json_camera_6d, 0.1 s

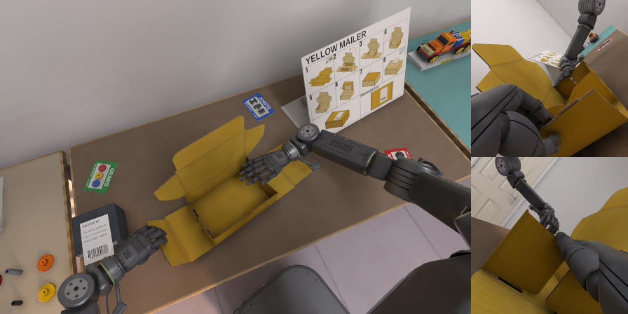R 81 78 832, -48 70 53, -71 4 -70, 22, tips 40 89 62, 22 119 84, 3 129 85, -14 122 82, -34 103 71. L -194 226 694, 38 5 92, -57 80 20, 2, tips 13 -37 101, 18 -49 103, 4 -54 104, -10 -53 103, -24 -55 92. Base. Camera 793, -3 -46 -89
{"right": {"position": [0.081, 0.078, 0.832], "rotation": [0.513, 0.710, -0.482, -0.713, 0.040, -0.700], "gripper": 0.022, "thumb": [0.040, 0.089, 0.062], "index": [0.022, 0.119, 0.084], "middle": [0.003, 0.129, 0.085], "ring": [-0.014, 0.122, 0.082], "little": [-0.034, 0.103, 0.071]}, "left": {"position": [-0.194, 0.226, 0.694], "rotation": [0.724, 0.605, -0.333, -0.573, 0.795, 0.198], "gripper": 0.002, "thumb": [0.013, -0.037, 0.101], "index": [0.018, -0.049, 0.103], "middle": [0.004, -0.054, 0.104], "ring": [-0.010, -0.053, 0.103], "little": [-0.024, -0.055, 0.092]}, "base": [0.000, 0.000, 0.000]}

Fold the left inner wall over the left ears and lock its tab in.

{"right": {"position": [0.081, 0.082, 0.838], "rotation": [0.510, 0.697, -0.504, -0.726, 0.034, -0.687], "gripper": 0.024, "thumb": [0.041, 0.088, 0.064], "index": [0.023, 0.120, 0.081], "middle": [0.003, 0.129, 0.085], "ring": [-0.015, 0.121, 0.082], "little": [-0.036, 0.097, 0.078]}, "left": {"position": [-0.191, 0.220, 0.690], "rotation": [0.721, 0.608, -0.333, -0.587, 0.791, 0.175], "gripper": 0.000, "thumb": [0.015, -0.047, 0.097], "index": [0.017, -0.045, 0.102], "middle": [0.004, -0.051, 0.104], "ring": [-0.010, -0.051, 0.102], "little": [-0.023, -0.054, 0.092]}, "base": [0.000, 0.000, 0.000]}
